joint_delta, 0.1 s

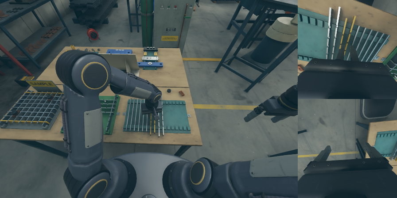R joints 21 -1 -19 98 -17 71 -36, 294 -489 259, 0 0 -100, 0 100 0, 110. L joints -35 44 -3 107 -22 42 61, 388 -3 87, 0 0 -100, -17 99 0, 17. Torso joints 522. Base. Camera 46 1 723, 60 2 -80, 3 -100 0

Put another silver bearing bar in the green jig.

L473539530456498517475500 B500500500
